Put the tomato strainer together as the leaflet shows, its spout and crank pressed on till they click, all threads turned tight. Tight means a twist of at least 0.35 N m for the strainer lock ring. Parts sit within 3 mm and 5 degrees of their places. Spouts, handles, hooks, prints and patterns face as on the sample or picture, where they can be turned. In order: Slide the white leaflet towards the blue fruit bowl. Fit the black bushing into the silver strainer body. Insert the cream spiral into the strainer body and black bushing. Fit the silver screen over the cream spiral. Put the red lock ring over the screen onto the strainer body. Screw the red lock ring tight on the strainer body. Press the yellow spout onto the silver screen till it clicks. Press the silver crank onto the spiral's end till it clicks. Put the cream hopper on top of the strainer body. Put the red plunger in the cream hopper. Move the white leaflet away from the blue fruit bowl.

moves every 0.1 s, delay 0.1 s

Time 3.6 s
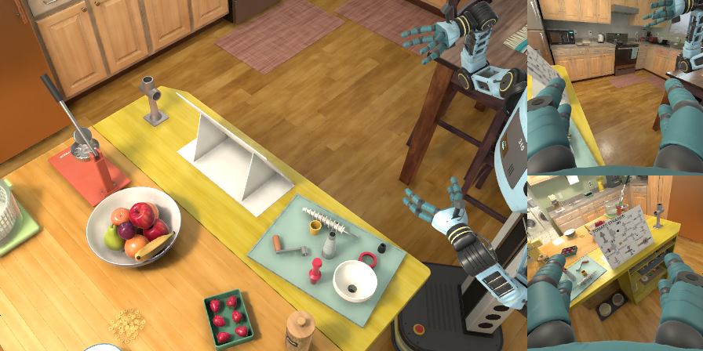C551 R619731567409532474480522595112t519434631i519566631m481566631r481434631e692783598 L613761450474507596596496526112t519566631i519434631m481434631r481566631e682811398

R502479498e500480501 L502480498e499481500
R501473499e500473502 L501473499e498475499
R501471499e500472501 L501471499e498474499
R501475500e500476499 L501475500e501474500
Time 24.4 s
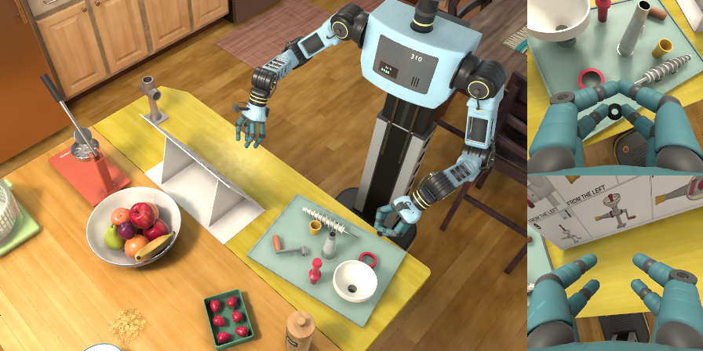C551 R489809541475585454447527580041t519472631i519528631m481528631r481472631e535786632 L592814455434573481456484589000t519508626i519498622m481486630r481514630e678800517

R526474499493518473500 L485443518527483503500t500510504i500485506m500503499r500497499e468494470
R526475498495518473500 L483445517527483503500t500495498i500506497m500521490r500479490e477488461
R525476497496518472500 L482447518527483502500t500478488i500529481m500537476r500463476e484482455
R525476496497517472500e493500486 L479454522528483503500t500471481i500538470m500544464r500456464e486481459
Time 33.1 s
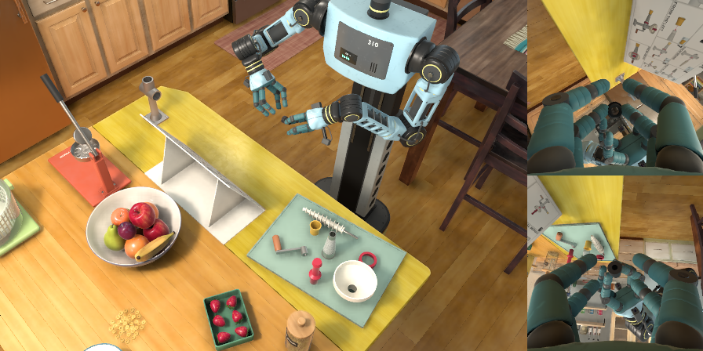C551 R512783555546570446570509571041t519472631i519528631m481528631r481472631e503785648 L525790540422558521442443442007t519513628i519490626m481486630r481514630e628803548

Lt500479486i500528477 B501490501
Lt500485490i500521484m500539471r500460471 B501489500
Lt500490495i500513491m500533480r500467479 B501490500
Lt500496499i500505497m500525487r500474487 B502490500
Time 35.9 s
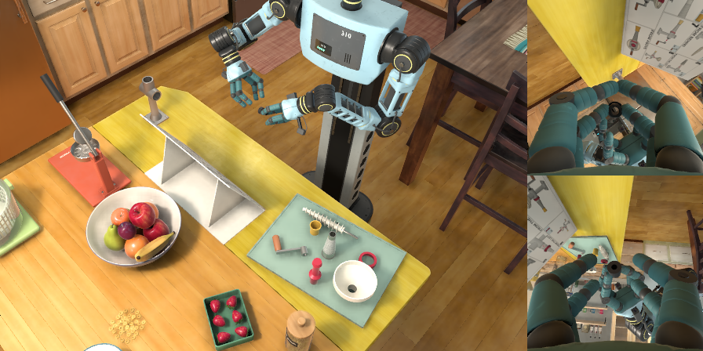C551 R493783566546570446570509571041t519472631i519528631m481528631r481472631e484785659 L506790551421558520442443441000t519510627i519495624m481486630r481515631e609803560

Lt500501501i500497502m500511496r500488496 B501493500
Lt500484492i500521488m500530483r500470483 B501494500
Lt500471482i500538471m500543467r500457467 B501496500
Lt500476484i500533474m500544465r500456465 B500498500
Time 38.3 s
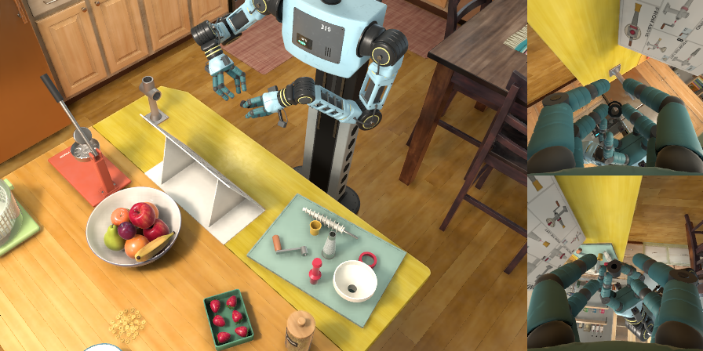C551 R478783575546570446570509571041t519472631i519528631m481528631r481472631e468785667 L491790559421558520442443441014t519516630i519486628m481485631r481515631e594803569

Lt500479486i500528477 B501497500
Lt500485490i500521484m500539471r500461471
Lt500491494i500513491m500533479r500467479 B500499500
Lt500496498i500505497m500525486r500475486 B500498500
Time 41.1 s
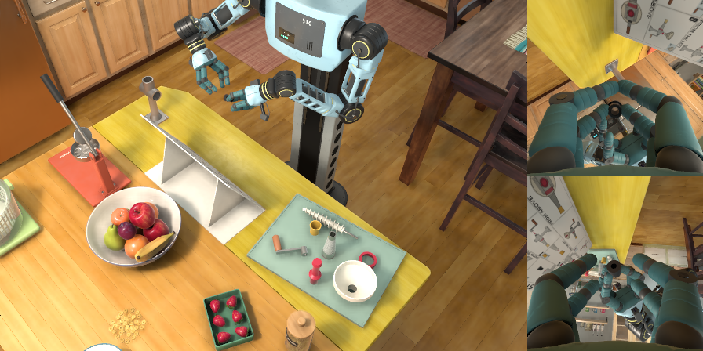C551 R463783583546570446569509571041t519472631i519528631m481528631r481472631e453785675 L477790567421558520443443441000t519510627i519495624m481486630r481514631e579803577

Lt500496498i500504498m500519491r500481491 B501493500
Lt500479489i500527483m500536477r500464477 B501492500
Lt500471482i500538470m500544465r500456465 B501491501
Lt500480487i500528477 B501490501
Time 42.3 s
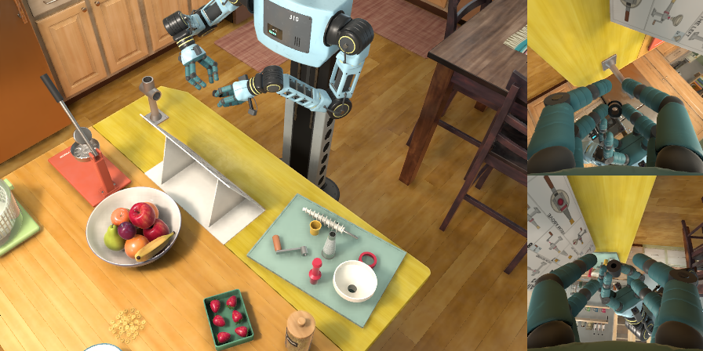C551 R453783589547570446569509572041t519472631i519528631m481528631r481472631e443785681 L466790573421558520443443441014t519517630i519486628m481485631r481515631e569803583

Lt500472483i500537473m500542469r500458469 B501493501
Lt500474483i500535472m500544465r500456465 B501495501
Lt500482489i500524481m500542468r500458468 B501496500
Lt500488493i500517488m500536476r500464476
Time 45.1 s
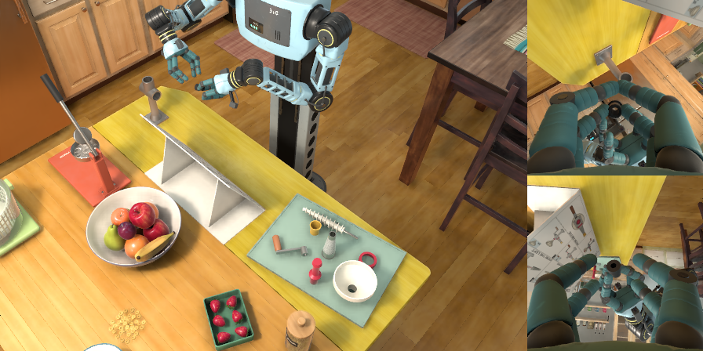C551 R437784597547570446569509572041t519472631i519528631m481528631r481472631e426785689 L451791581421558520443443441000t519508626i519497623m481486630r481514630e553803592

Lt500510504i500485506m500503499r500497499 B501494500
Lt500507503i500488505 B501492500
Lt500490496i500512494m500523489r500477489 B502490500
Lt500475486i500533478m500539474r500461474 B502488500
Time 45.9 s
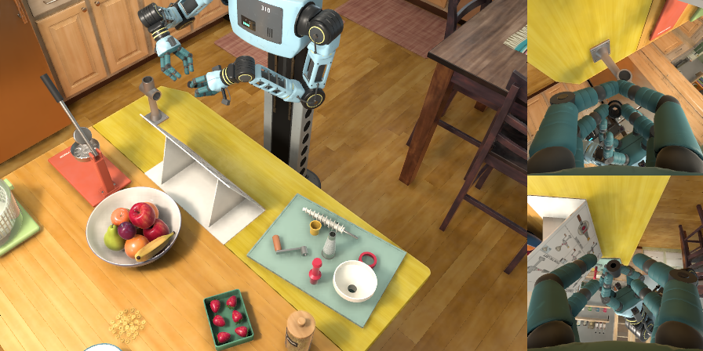C551 R429783601547570447569509572041t519472631i519528631m481528631r481472631e419785693 L443790585421558519443443441000t519507625i519498623m481486630r481513630e546803596

Lt500498499i500504498m500523488r500477488 B502484501
Lt500504502i500495502m500514494r500486494 B503483501
Lt500510504i500487505m500504498r500496498 B503483500
Lt500510504i500486506m500503499r500497499 B502484500
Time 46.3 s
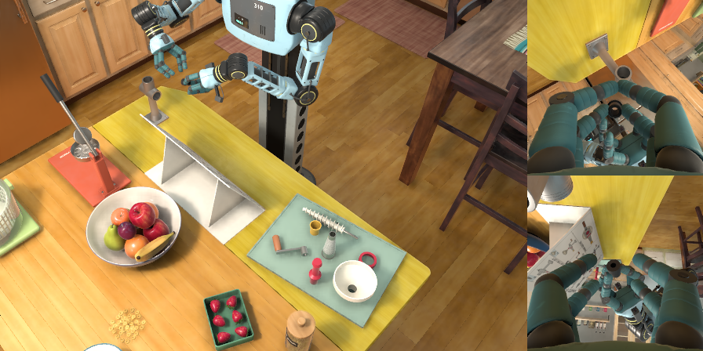C551 R423783604547570447569509572041t519472631i519528631m481528631r481472631e413785696 L437790589421558519443443441000t519510627i519495624m481486631r481514630e540803599

Lt500499500i500500501m500514495r500486495 B502486500
Lt500482491i500523487m500532482r500468482 B502487500
Lt500470482i500539470m500544466r500456466 B502489500
Lt500477485i500532474m500544465r500457465 B501490501
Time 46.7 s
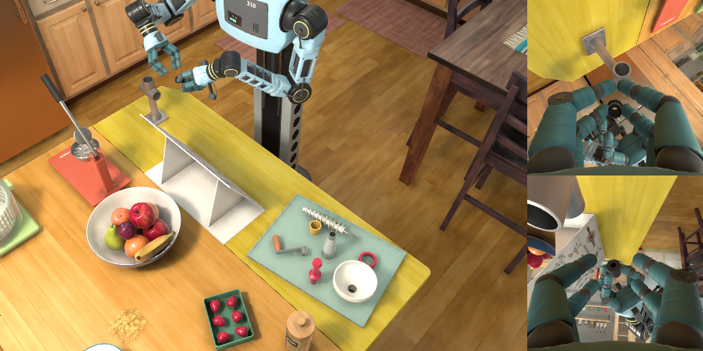C551 R418784607547570447569509572041t519472631i519528631m481528631r481472631e408785700 L432790592421558519443443441000t519510627i519493625m481486630r481514630e534803602

Lt500486492i500520486m500538474r500463474 B501492501
Lt500491495i500512492m500531481r500469481 B501495500
Lt500497499i500504498m500523488r500477488 B501498500
Lt500503502i500496502m500514494r500486494
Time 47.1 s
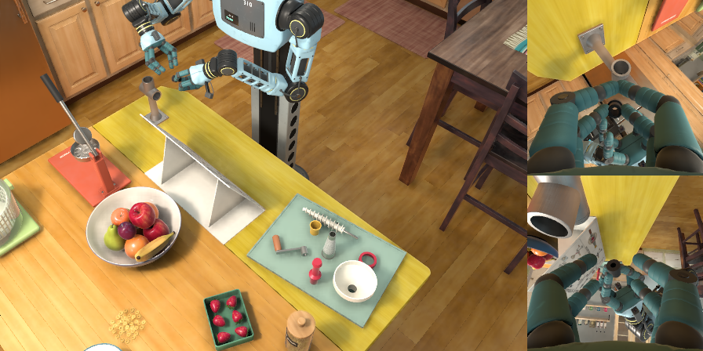C551 R415784609547570447569509572041t519472631i519528631m481528631r481472631e404785701 L429791593421559519443443441000t519507626i519498623m481486630r481514630e531803604

Lt500510504i500487505m500504498r500496498
Lt500510504i500487505m500503499r500497499
Lt500496498i500505497m500520491r500481491
Lt500479488i500528482m500536477r500464477
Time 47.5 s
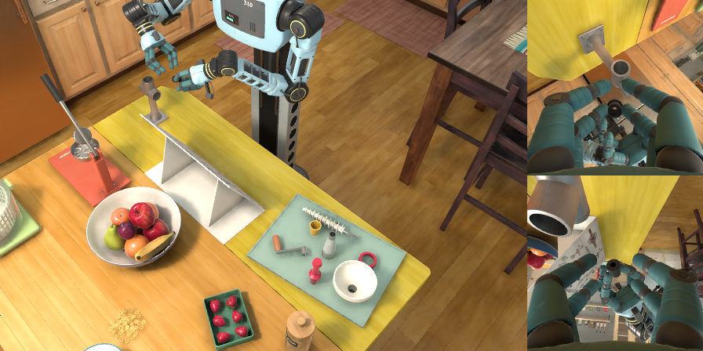C551 R415783608547570447569509572041t519472631i519528631m481528631r481472631e404785701 L429790593421558519443443441013t519516630i519487627m481485631r481515631e531803604

Lt500471482i500538471m500544465r500456465
Lt500480487i500527478
Lt500485491i500520485m500539472r500461472
Lt500491495i500512492m500532480r500468480
Lt500497498i500505497m500525487r500476487
Lt500503502i500496502m500516493r500484493
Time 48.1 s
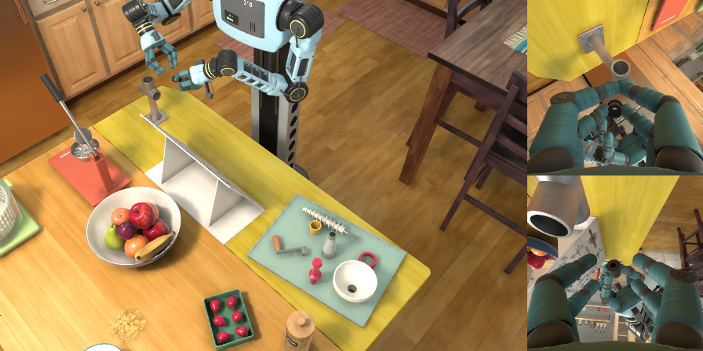C551 R415783608547570447569509572041t519472631i519528631m481528631r481472631e404785701 L429790593421558519443443441000t519507626i519498622m481486630r481513630e531803604

Lt500509504i500487506m500507498r500494498
Lt500510504i500485506m500503499r500497499
Lt500502502i500495503m500510497r500491497
Lt500485493i500519490m500528485r500472485
Lt500472483i500537473m500542469r500458469
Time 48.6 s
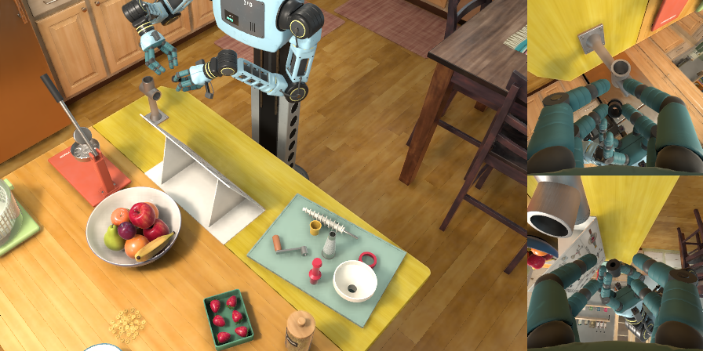C551 R415784608547570447569509572041t519472631i519528631m481528631r481472631e404785701 L429790593421558519443443441014t519517630i519486628m481485631r481515631e531803604

Lt500475483i500535472m500544465r500456465
Lt500482489i500525481m500542468r500458468
Lt500488493i500517488m500536476r500464476
Lt500494497i500510494m500529484r500472484
Lt500500501i500501499m500520490r500480490
Lt500506503i500493504m500511496r500489496
Lt500511504i500485506m500503499r500497499
Lt500509503m500503499r500497499
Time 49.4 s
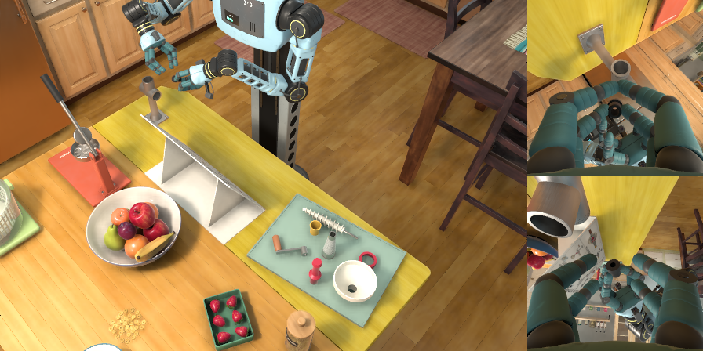C551 R415783608547570447569509572041t519472631i519528631m481528631r481472631e404785701 L429790593421558519443443441000t519510627i519496624m481486631r481514630e531803604

Lt500494497i500507496m500520491r500481491
Lt500477488i500530481m500536477r500464477
Lt500471481i500539469m500544464r500456464
Lt500480487i500527478m500543465r500457465
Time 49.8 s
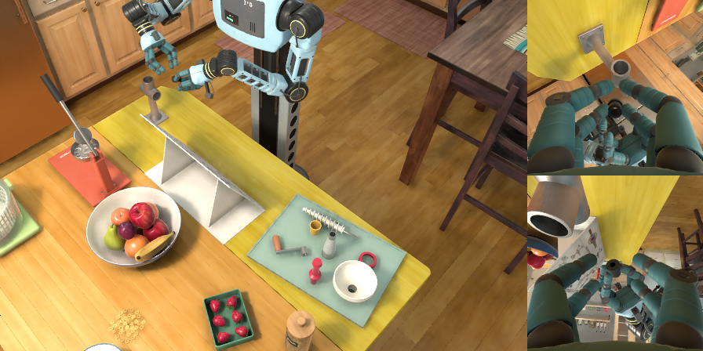C551 R415783608547570447569509572041t519472631i519528631m481528631r481472631e404785701 L429790593421558519443443441000t519508626i519496623m481486631r481514630e531803604

Lt500486491i500520485m500539472r500461472
Lt500491495i500512492m500532480r500468480
Lt500497499i500505497m500524487r500476487
Lt500503502i500496502m500516493r500484493
Lt500509504i500488506m500506498r500494498
Lt500510504i500485506m500503499r500497499
Lt500503502i500495503m500510497r500491497
Lt500485493i500519490m500528485r500472485
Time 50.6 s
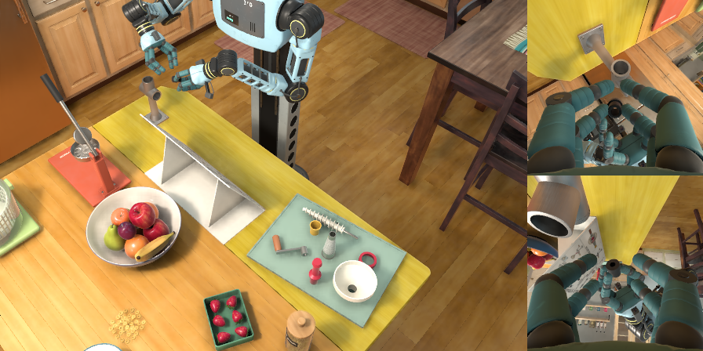C551 R415783608547570447569509572041t519472631i519528631m481528631r481472631e404785701 L429790593421558519443443441010t519515629i519489627m481485631r481515631e531803604

Lt500472483i500537473m500542469r500458469
Lt500474483i500535472m500544465r500456465
Lt500483490i500523482m500541470r500460470
Lt500489494i500516490m500534478r500466478
Lt500495497i500508495m500527485r500473485
Lt500501500i500499500m500519491r500482491
Lt500507503i500491504m500509496r500491496
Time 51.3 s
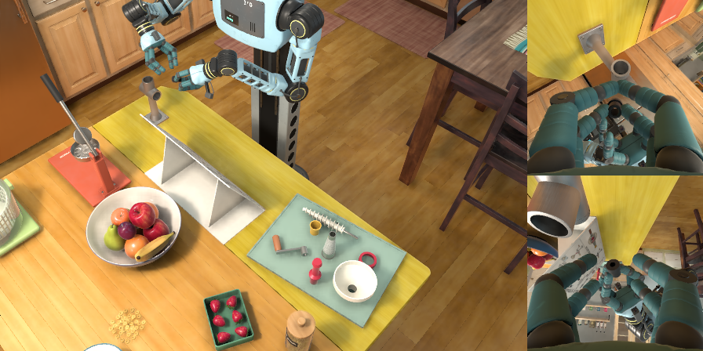C551 R415783608547570447569509572041t519472631i519528631m481528631r481472631e404785701 L429790593421558519443443441000t519508626i519497623m481486630r481514630e531803604

Lt500510504i500485506m500503499r500497499
Lt500508504i500488506
Lt500490496i500512494m500523489r500477489
Lt500475486i500534478m500539474r500461474
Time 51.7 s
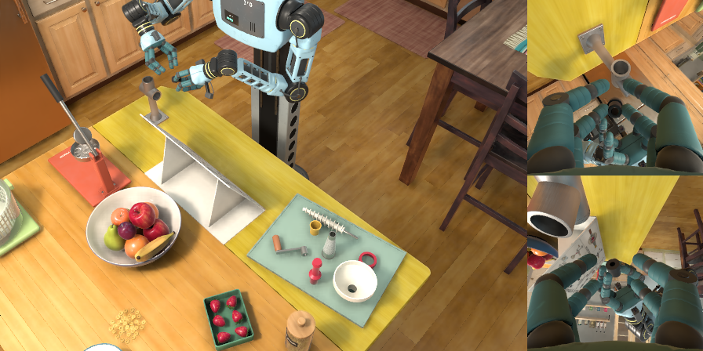C551 R415783608547570447569509572041t519472631i519528631m481528631r481472631e404785701 L429790593421558519443443441015t519517630i519485628m481485631r481515631e531803604

Lt500471481i500539469m500544464r500456465
Lt500481487i500527477m500543465
Lt500487492i500520486m500538474r500463474
Lt500492496i500512492m500531482r500469482
Lt500498499i500504497m500523488r500477488
Lt500504502i500495502m500514494r500486494
R502500500498499500500 Lt500510504i500487505m500504498r500496498
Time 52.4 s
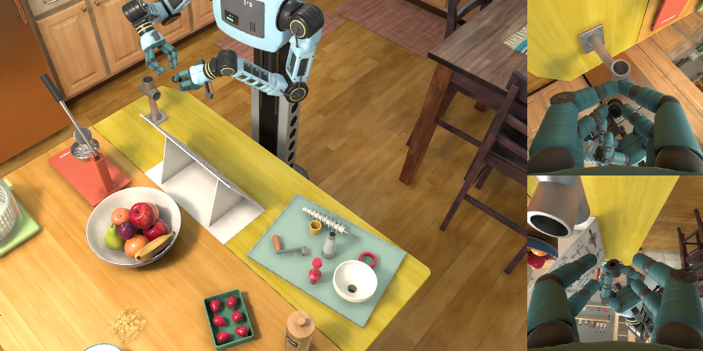C551 R415783608547570447569509572041t519472631i519528631m481528631r481472631e404785701 L429790593421558519443443441000t519508626i519497623m481486630r481514630e531803604

R502502499495499500500 Lt500510504i500486506m500503499r500497499
R502506497490497499500 Lt500498500i500502500m500516494r500485494
R502509496484495499500 Lt500481490i500525485m500533480r500467480
R502513494478492498500 Lt500470481i500539469m500544465r500456465
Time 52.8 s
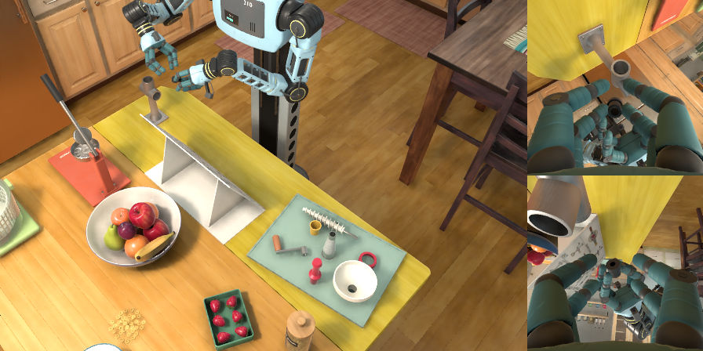C551 R415784608548568445568511573041t519472631i519528631m481528631r481472631e407786702 L429790593421558519443443441014t519517630i519486628m481485631r481515630e531803604

R503516493474491498500 Lt500478485i500530475
R504517491475492498500 Lt500484490i500522483m500540471r500460471
R506515489478493499500 Lt500490495i500515491m500534479r500467479
R508512488485495499500 Lt500496498i500507496m500526486r500474486
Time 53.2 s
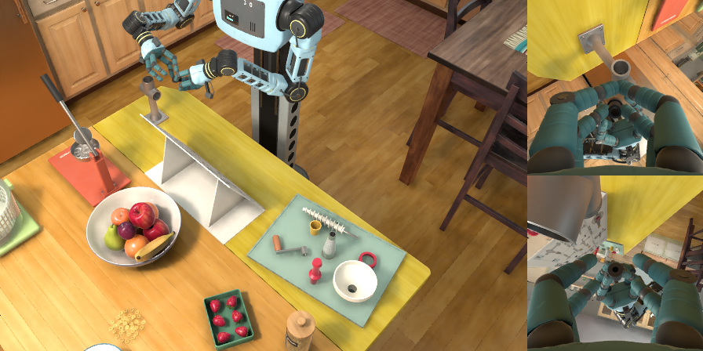C551 R416789605556548433560532573041t519472631i519528631m481528631r481472631e419792705 L429790593421558519443443441000t519507625i519498622m481486630r481513630e531803604

R510509489491497500500 Lt500502501i500499501m500518492r500482492
R509506491 Lt500508503i500490504m500508497r500492497
R507503494 Lt500510504i500485506m500503499r500497499
R504501497 Lt500506502i500490504m500505498r500495498
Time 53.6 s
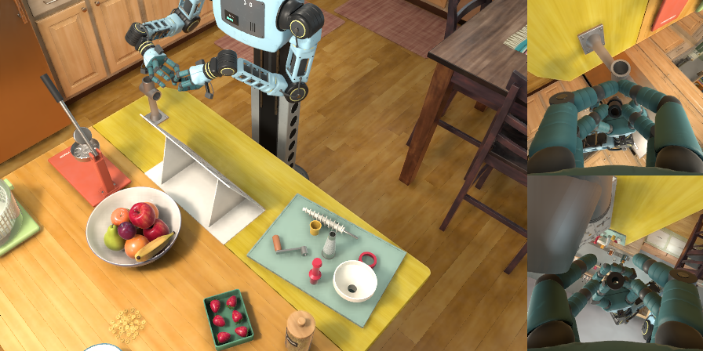C551 R419793601560538429557542571041t519472631i519528631m481528631r481472631e423794703 L429790593421558519443443441000t519510627i519495624m481485630r481514630e531803604

R503500499500500500500 Lt500488495i500514493m500525488r500475488
Lt500474485i500534476m500540472r500460472
Lt500473483i500537471m500544465r500456465
Lt500481488i500526479m500543466r500458466
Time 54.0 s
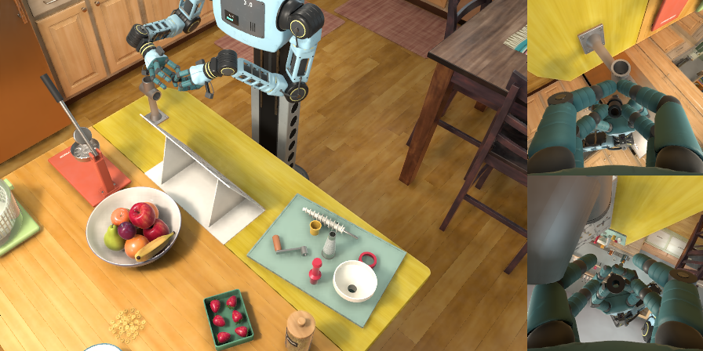C551 R419793600560537429557542570041t519472631i519528631m481528631r481472631e423795702 L429790593421558519443443441000t519507626i519497623m481486630r481514630e531803604

Lt500487493i500519487m500537475r500463475
Lt500493496i500511493m500530482r500470482
Lt500499500i500503499m500522489r500478489
Lt500505503i500495503m500513495r500487495
Lt500510505i500486506m500504499r500497499
Lt500510504i500486506m500503499r500497499
Lt500493496i500509495m500523489r500477489
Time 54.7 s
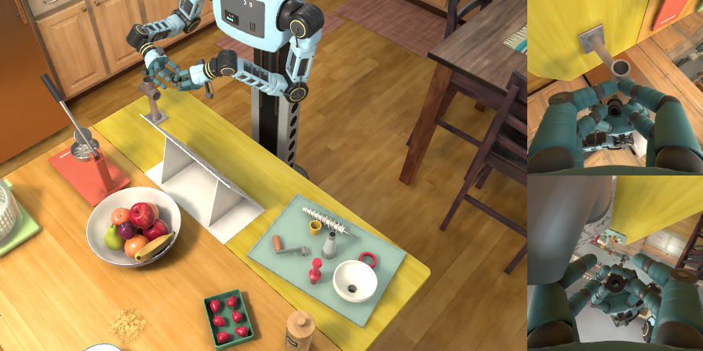C551 R419793600560537429557542570041t519472631i519528631m481528631r481472631e423795702 L429790593421558519443443441003t519512629i519493625m481485631r481514631e531803604

Lt500476486i500531479m500539474r500461474
Lt500471481i500538469m500544464r500456464
Lt500481487i500526478m500544465r500457465
Lt500487492i500519486m500538473r500463473
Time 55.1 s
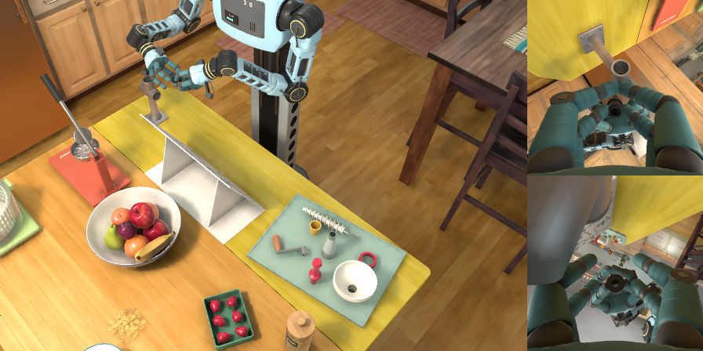C551 R419793600560537429557542570041t519472631i519528631m481528631r481472631e423795702 L429790593421558519443443441000t519508626i519498622m481486630r481514630e531803604

Lt500493496i500511493m500531481r500469481
Lt500498499i500503498m500523488r500477488
Lt500504502i500494503m500514494r500486494
Rt500501500i500499500m500499500r500501500 Lt500510504i500486506m500504498r500496498
Rt500504500i500495500m500495500r500505500 Lt500510504i500485506m500503499r500497499
R501500500499499499500 Lt500499501i500500501m500514495r500487495
R501501500498498498500t500504500i500495500m500495500r500505500 Lt500482491i500524486m500532482r500469482
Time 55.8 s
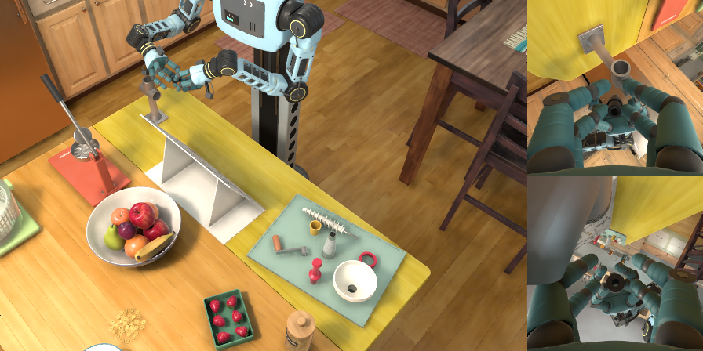C551 R419793600560537429557542570038t519473631i519527631m481527631r481473631e423795702 L429790593421558519443443441013t519516629i519487627m481485631r481515631e531803604

R501501499498498498500t500504500i500495500m500495500r500505500 Lt500470482i500539470m500544466r500456466
R502501499498498498500t500504500i500495500m500495500r500505500 Li500532475m500543465r500456465
R502500499498498498500t500504500i500495500m500495500r500505500 Lt500484490i500523483m500540470r500459470
Rt500504500i500495500m500495500r500505500 Lt500489494i500515490m500534478r500466478
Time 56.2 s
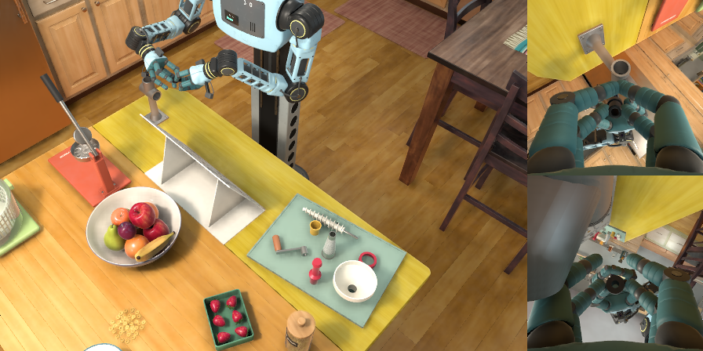C551 R419794600563534430557542571026t519479631i519520631m481520631r481480631e424795701 L429790593421558519443443441000t519507625i519498622m481487630r481514630e531803604

R501500500t500504500i500495500m500495500r500505500 Lt500495498i500508496m500527485r500473485
Rt500504500i500495500m500500499r500500499 Lt500501500i500499500m500519491r500481491
Rt500504500i500495500m500500499r500500499 Lt500507503i500491504m500509496r500491496
Rt500504500i500495500 Lt500510504i500485506m500503499r500497499
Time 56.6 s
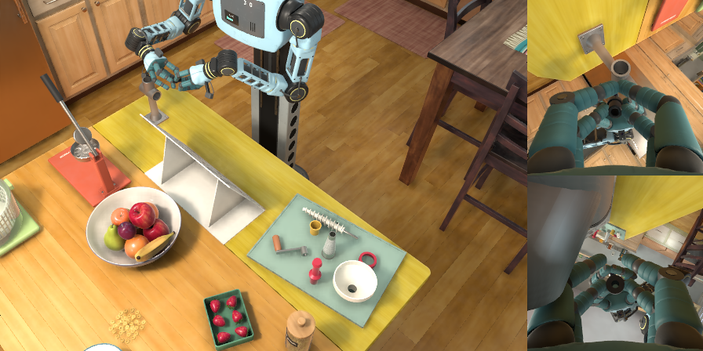C551 R419794600564533430556542571015t519484631i519515631m481519631r481481631e424795701 L429790593421558519443443441000t519509626i519496623m481486630r481514630e531803604

Rt500504500i500495500 Lt500506503i500490505m500505498r500495498
Rt500504500i500495500m500500501r500499500 Lt500497500i500502500m500513495r500487495
Rt500504500i500495500m500500501 Lt500498500i500502500m500507497r500493497
Rt500504500i500495500m500501500 Lt500507501i500492502m500497499r500503499
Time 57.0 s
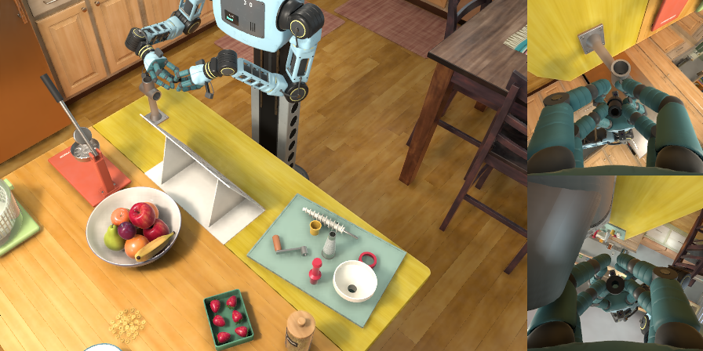C551 R419794600564533430556542571005t519488631i519509631m481520631r481480631e424795701 L429790593421558519443443441009t519514629i519488627m481485630r481515631e531803604

Rt500504500i500496500m500500499 Lt500514502i500484504m500490501r500510501
Rt500504500i500497500 Lm500489501r500511501
Rt500505500 Lt500506501
Rt500504498i500491496m500491498r500508498 Li500497500m500496500r500504500
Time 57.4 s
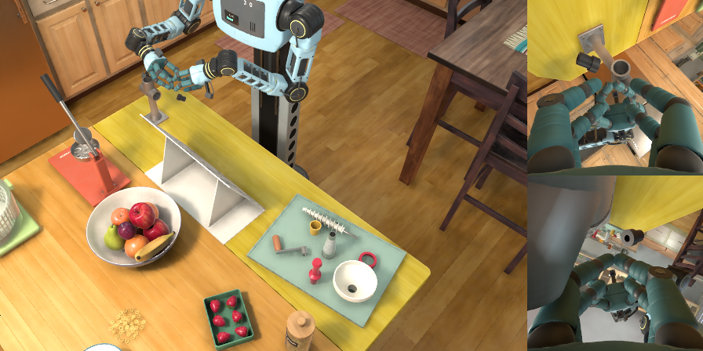C551 R419794600564533430556542571000t519492631i519506632m481520631r481480631e424795701 L429790593421558519443443441034t519526631i519475631m481477631r481523631e531803604

Rt500506497i500488494m500488497r500512497 Li500499500r500501500
Rt500503500i500498500m500497501r500504501 Lt500499500
Ri500499500m500499502r500502502
Rt500502500i500499500m500499502r500501502 Li500501500
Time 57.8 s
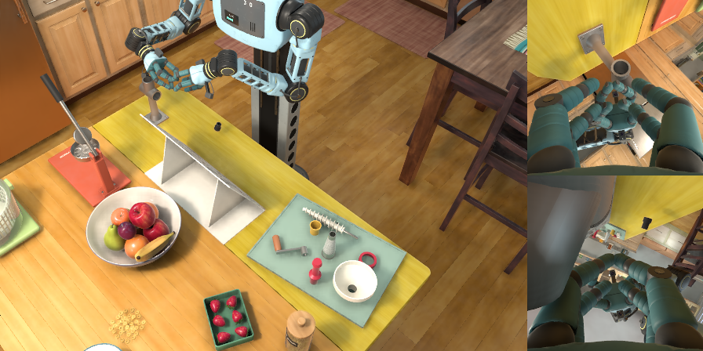C551 R419794600564533430556542571000t519493631i519505631m481512629r481488629e424795701 L429790593421558519443443441036t519527631i519474631m481474631r481526631e531803604

Ri500498499m500496501r500504501
Rm500495500r500505500
Rt500502499i500497499m500495500r500506500
Rm500494500r500506500
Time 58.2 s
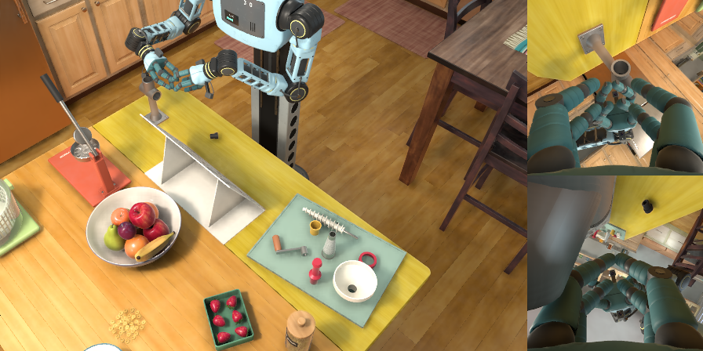C551 R419794600564533430556542571000t519493632i519507632m481510631r481490631e424795701 L429790593421558519443443441035t519526631i519475631m481474631r481526631e531803604

Rt500504499i500494498m500497499r500503499
Rt500506498i500492497m500496498r500504498 Li500499500r500501500
R501498502t500501498i500496497m500500498r500500498 L503498500
R499496503t500490500i500509499m500510500r500490500 L506496499
R496492506t500479500i500520499m500520500r500480500 L511493498
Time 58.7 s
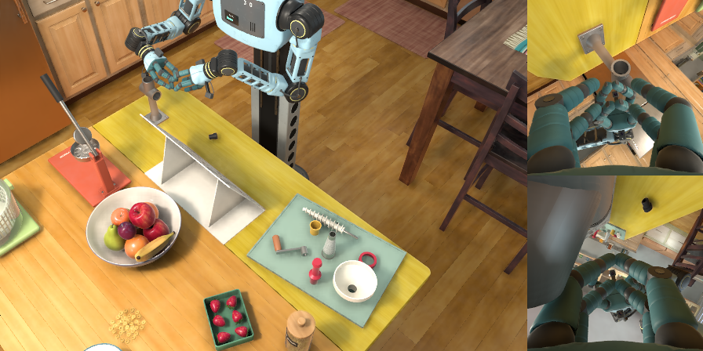C551 R419794600563533430556542571000t519493631i519507632m481508631r481493631e424795701 L429790593421558519443443441035t519526631i519474631m481474631r481526631e531803604

R494488508t500479500i500522500m500520501r500479501 L516490497501501501500
R493486508499499502500m500514500 L520490497505504503500
R494485505498497505500r500493500e491498496 L522492496509507505500
R496487497495495511500 L522496494515510508500
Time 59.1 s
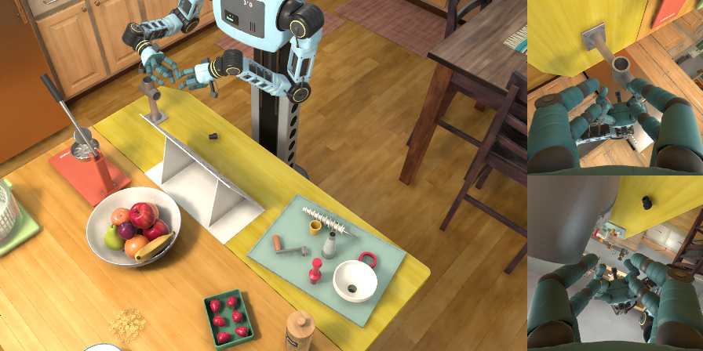C551 R417790602563533430555543571039t519472631i519527632m481527631r481473632e422794702 L435787592421556523443444440036t519526631i519474631m481474631r481526631e533803603

R498489488493492517500 L522499492520512511500
R501490481491490522500 L522501489525511513500e511500510
R502490478489488525500 L523501486528508512500e507500512
R504489477488487527500 L523500482530504511500
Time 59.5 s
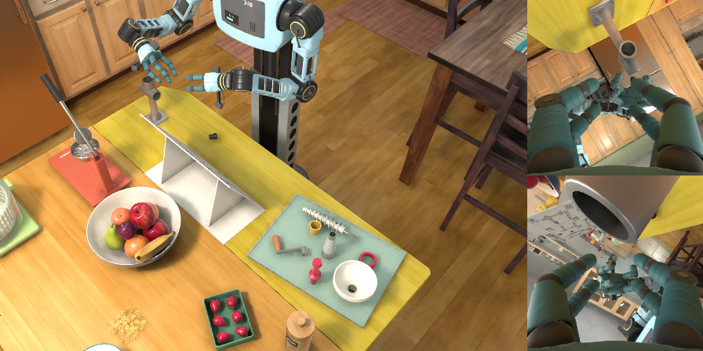C551 R416786598563541434537559571042t519471631i519529631m481529631r481471632e416794697 L442787589419537546441453435036t519526631i519474631m481474631r481526631e539803605

R506487476488487527500 L523499479531500510500
R510486476489486527500 L523499474531496508500
R514486475489485527500 L522500470532493506500
R518488476490483526500 L522502465531490503500e497499511
